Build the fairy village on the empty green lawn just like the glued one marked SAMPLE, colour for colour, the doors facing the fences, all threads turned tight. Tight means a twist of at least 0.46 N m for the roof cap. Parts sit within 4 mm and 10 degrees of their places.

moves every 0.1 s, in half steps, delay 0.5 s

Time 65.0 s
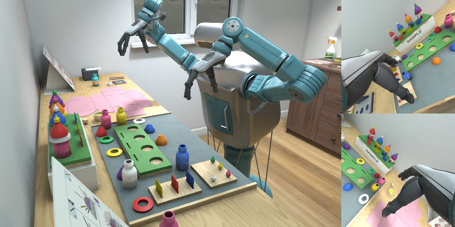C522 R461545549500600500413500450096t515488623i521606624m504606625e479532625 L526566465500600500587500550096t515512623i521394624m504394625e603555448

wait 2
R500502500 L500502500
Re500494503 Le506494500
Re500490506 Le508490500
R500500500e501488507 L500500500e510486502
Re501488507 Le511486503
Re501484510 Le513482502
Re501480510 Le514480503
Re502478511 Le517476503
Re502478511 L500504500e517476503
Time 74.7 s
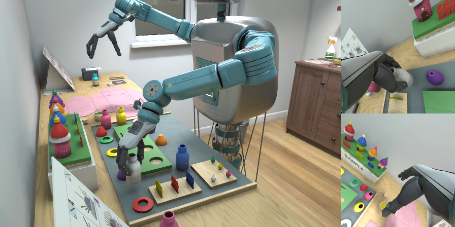C522 R432545533500600500408500460096t515488623i521606624m504606625e463503616 L472606416500600500570500572036t515479624i522428625m504428625e560533422

L513494524502574501500i499516496m501509497
L513494524500574500500
L514496527501576498500t501476494
L514496530503578500500t501475494i498517496
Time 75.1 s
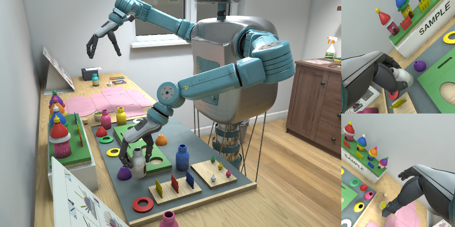C522 R432545533500600500408500460096t515488623i521606624m504606625e463503616 L476605422501600499597500524036t516479624i522428626m503428625e568532420

L514496530502578501500t502474493i498518495m501510497e475514505
L515494529500578500500e462510507
L515494529500578500500e455508509
L515496529500578500500t502473493
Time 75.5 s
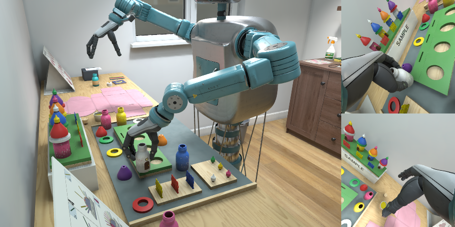C522 R432545533500600500408500460096t515488623i521606624m504606625e463503616 L479604428500600499596499471037t516480624i522428626m504428625e569534420

L515496529500578500500
L514494530498578499500
L515496529498578499500
L514496527498576499500e444498523
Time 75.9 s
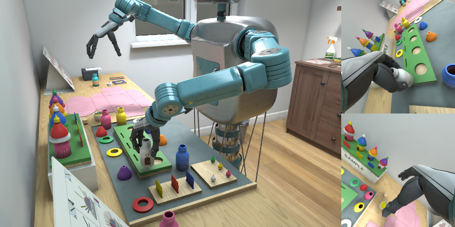C522 R432545533500600500408500460096t515488623i521606624m504606625e463503616 L482602434500600500566500425037t515480624i521428625m504428625e562537421

L512496526500572497500e450494525
L510504522498560499500e456498521
L507522514500538500500e471508515
L503530505500518500500
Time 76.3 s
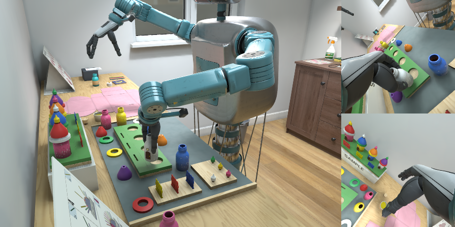C522 R432545533500600500408500460096t515488623i521606624m504606625e463503616 L485601440500600500515500401037t515480624i521428625m504428625e551539425

L502518501
hold
hold
L500502500
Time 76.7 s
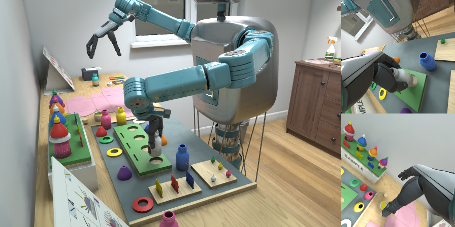C522 R432545533500600500408500460096t515488623i521606624m504606625e463503616 L487602445500600500469500405037t515480624i521428625m504428625e543539429

L500506500
L500510500500500497500
L500510500
L500510500
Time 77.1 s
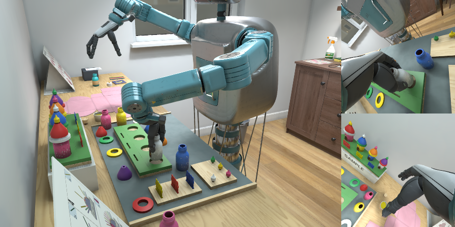C522 R432545533500600500408500460096t515488623i521606624m504606625e463503616 L487605445500600500465500406037t515480624i521428625m504428625e542540430

L500506500
L500504500
L500504500
L500504500
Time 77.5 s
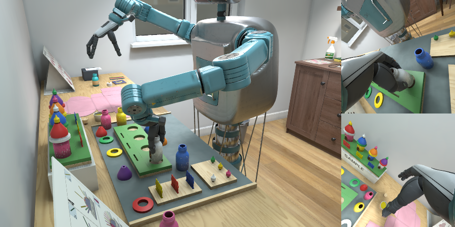C522 R432545533500600500408500460096t515488623i521606624m504606625e463503616 L488607445501600500465501406037t515480624i521428625m504428625e541541430

L500506500
L500506500
L500508500
L500508500
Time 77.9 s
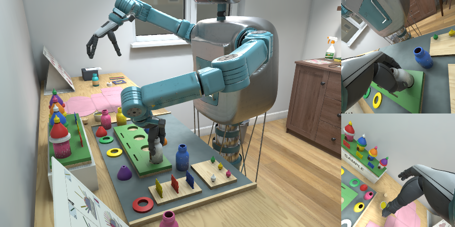C522 R432545533500600500408500460096t515488623i521606624m504606625e463503616 L488608445501600500465501406037t515480624i521428625m504428625e541542430

L500508500
L500508500
hold
L500502500
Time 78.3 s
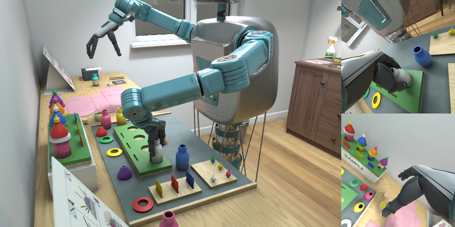C522 R432545533500600500408500460096t515488623i521606624m504606625e463503616 L488609445501600500465501406037t515480624i521428625m504428625e541542431

hold
hold
Lt501483497i499511498m500506499
L500500500t500497500i500502500m500501500
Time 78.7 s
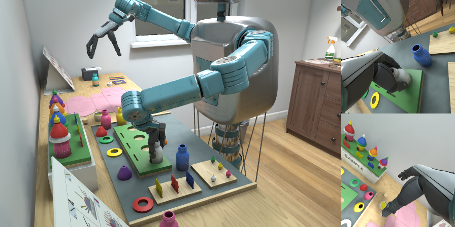C522 R432545533500600500408500460096t515488623i521606624m504606625e463503616 L488611445501600500465500406037t515480624i521428625m504428625e541543431

Lt500501500i500499500m500499500
Lt500501500i500499500m500498500
Lt500501500i500498500m500498500
L500500500t500502500i500498500m500497500
L500496500t500506500i500492500m500493500
L500488500t500510500i500489500m500489500
L500468500t500508500
L498446499500498500500t500504500
L498422493500492500500e515462489
L497414482500482500500e519458487
L495442459500460500500e527472484
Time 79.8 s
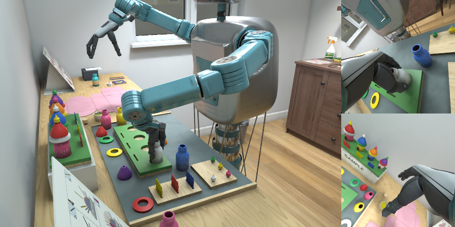C522 R432545533500600500408500460096t515488623i521606624m504606625e463503616 L488610445501600500465500406050t515486625i521421626m504421626e541543430

L491482437500438500500e534494482
L488512424502426501500e540506481
L487524423502424501500
L488526424499426502500
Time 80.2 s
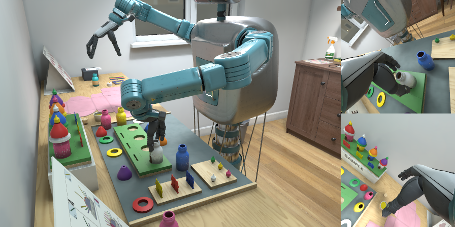C522 R432545533500600500408500460096t515488623i521606624m504606625e463503616 L487598444501600500469500405062t515492625i521415626m504415626e544536428

L490528426499426502500
L488528424499426502500
L489528423499426502500
L488528424499426502500e528504492
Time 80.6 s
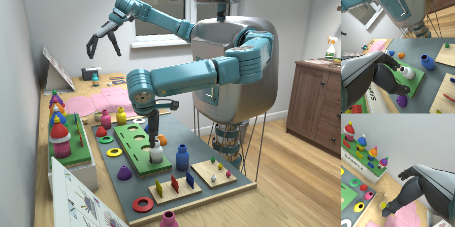C522 R432545533500600500408500460096t515488623i521606624m504606625e463503616 L485595431501600501512501401062t515492625i521415626m504415626e551536425

L490530426497426500500e524500494
L487530429497430500500e514504496
L491534437499438502500e507508498
L494540458499458502500
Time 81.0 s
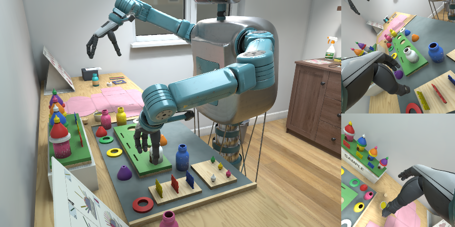C522 R432545533500600500408500460096t515488623i521606624m504606625e463503616 L483600416500600501561500421062t515492625i521415626m504415626e558539423

L497540479500478500500
L498528496
hold
L499502502
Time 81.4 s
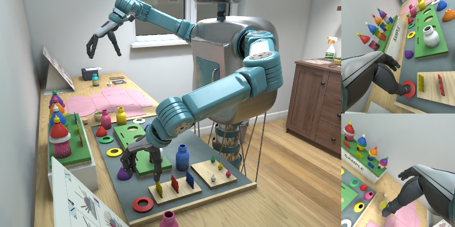C522 R432545533500600500408500460096t515488623i521606624m504606625e463503616 L481606401500600500592500461062t515492625i521415626m504415626e561540422

hold
hold
L500500500i500499500m500501500
Lt500505500i498494500m500512496
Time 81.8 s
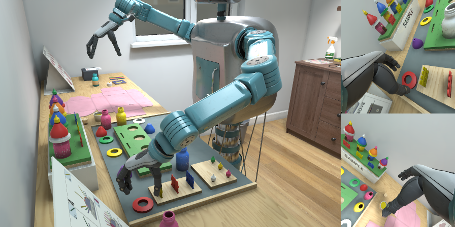C522 R432545533500600500408500460096t515488623i521606624m504606625e463503616 L480613396500600501597500476062t515492625i521415626m504415626e560542422

Lt500512500i496487500m501530481
Lt500517499i495484499m502536463
Lt500515498i496488498m502526461
Li498493498m501512473
Li499497499
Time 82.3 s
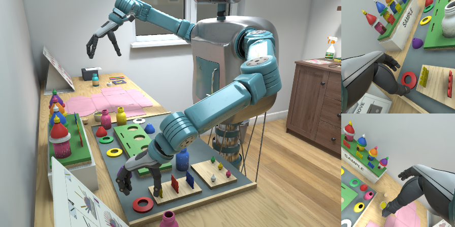C522 R432545533500600500408500460096t515488623i521606624m504606625e463503616 L480613396500600500597500475063t515493625i521413626m504418625e560542422

Lm500502493
Lm500500495
L500502500t500489502i500505502
L500506500t500485501i500511501
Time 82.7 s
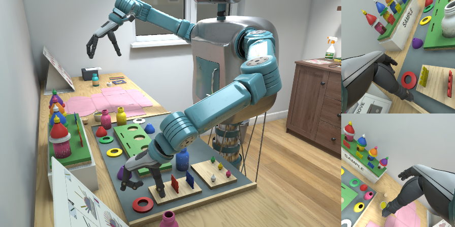C522 R432545533500600500408500460096t515488623i521606624m504606625e463503616 L480613396500600500597500475070t515511623i516396624m506455582e560542422

L500512500t500485498i500511501
L500516500499500502500t500490494i500511497
L499518502t500496496i499506498
L500520500t500498497i500506496
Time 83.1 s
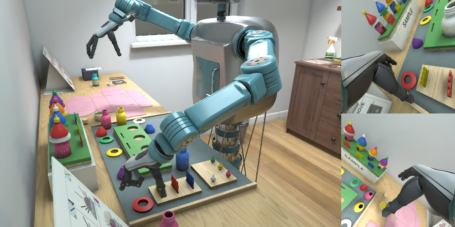C522 R432545533500600500408500460096t515488623i521606624m504606625e463503616 L480613396500600500597500475069t515510623i515395624m506457575e560542422

L500520500t500495501i500508498m500500499
L500522500t500500499i500501497m501500500
L500522500t501501499i500499498
L500520500t499502498
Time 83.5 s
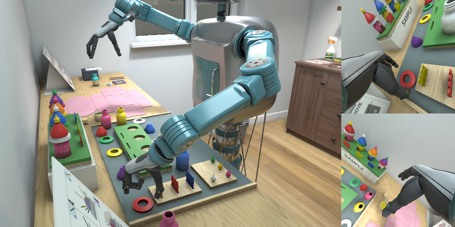C522 R432545533500600500408500460096t515488623i521606624m504606625e463503616 L480616396500600500597500475044t515493620i515411623m506456574e559544423

L500520500t500501499
L500520500
L500516500
hold
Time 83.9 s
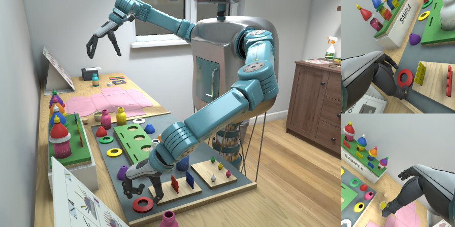C522 R432545533500600500408500460096t515488623i521606624m504606625e463503616 L480620396500600500597500475041t516492619i515415620m507456574e558547424

hold
L500510500t500497497i500502496
L499518502t500494492i500505492
L499518502
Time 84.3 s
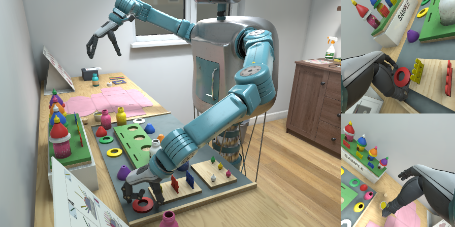C522 R432545533500600500408500460096t515488623i521606624m504606625e463503616 L480624396500600500597500475043t515493618i515414620m507456574e557549425

Lt500494493i500504493
Lt500499502i500501501
Lt500497503i500504502m500500498
L500500500t501494503i501507502m500500497
L501502498i501507500m500500497
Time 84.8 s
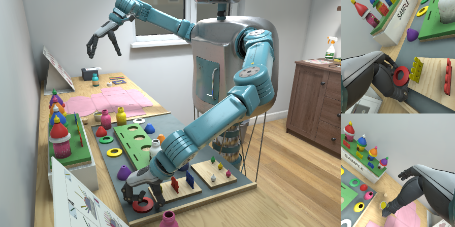C522 R432545533500600500408500460096t515488623i521606624m504606625e463503616 L480625396500600499597500475037t515489613i515418614m507456574e556550425

L501500498t501493499i501507498m500500497
L502496501m500500497
L502490501t499496499i500504499m500500497
L502480501i500501499m500500497
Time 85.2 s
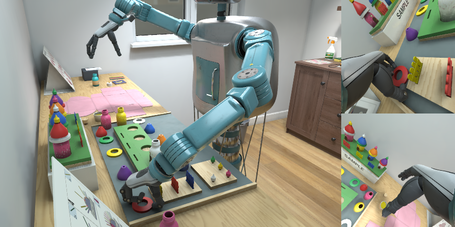C522 R432545534500600500408500460096t515488623i521606624m504606625e463503616 L480626397500600499597500475034t515487612i515419613m507456573e556550425

L500460500t500498499i501502499
L500440506t500497499m500499498e521458484
L505428528t501496499i501504499m500499498
L508426552i500505499m500499498
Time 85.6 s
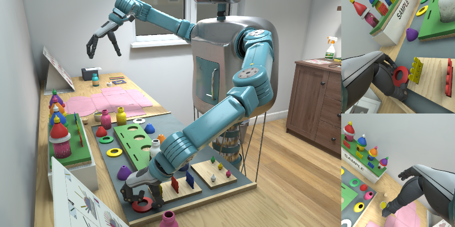C522 R432545533500600500408500460096t515488623i521606624m504606625e463503616 L480625397500600499597500475031t515485612i516422612m507456569e557550425

L512438576t500495499m500500498
L513452590m500500498
L514462598
L514464601e537468497
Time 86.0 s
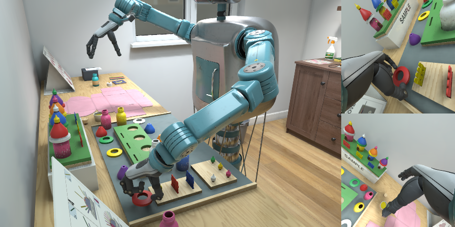C522 R432545533500600500408500460096t515488623i521606624m504606625e463503616 L480616398500600499597500475031t515485611i516422612m507456566e562542422

L515466602e523472498
L517466601
L515468597
L513474587
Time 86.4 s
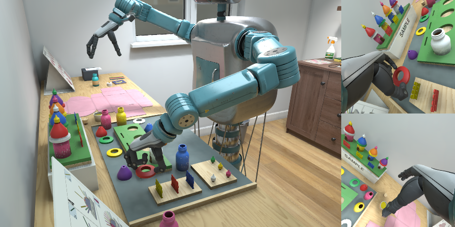C522 R432545533500600500408500460096t515488623i521606624m504606625e463503616 L482604414499600499597500476031t515485611i515422612m507455564e573534419

L509498560
L504520532
L501522511
hold
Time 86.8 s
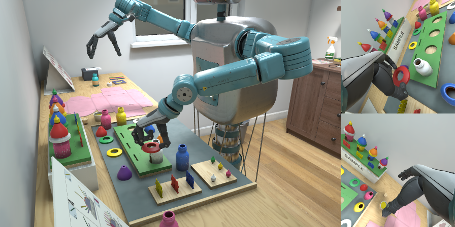C522 R432545533500600500408500460096t515488623i521606624m504606625e463504616 L485597434499600499597500475031t515485611i515422612m507455563e577529419

L500500500500502500500
hold
hold
hold
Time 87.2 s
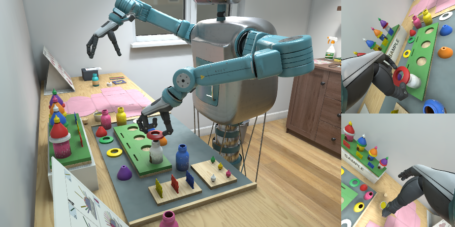C522 R432545533500600500408500460096t515488623i521606624m504606625e463504616 L487597445500600499597500476031t515485611i515422612m507455563e577529419

L501502498
L501508498498500499500
L500512497500500497500
L500512497500500497500
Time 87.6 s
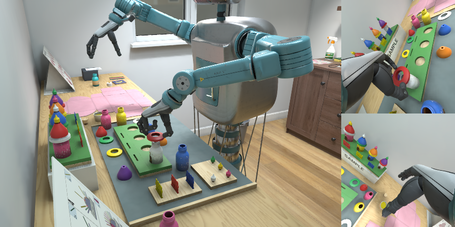C522 R432545533500600500408500460096t515488623i521606624m504606625e463504616 L487597445500600499597500475031t515485611i515422612m507455563e576529419

L500508500
L500506500
L500506500
L500506500
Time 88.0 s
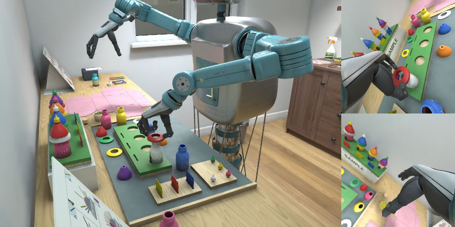C522 R432545533500600500408500460096t515488623i521606624m504606625e463504616 L487599445501600499597499475031t515485611i515422612m507455563e576529419

L500504500
L500504500
L500508500
L500510500
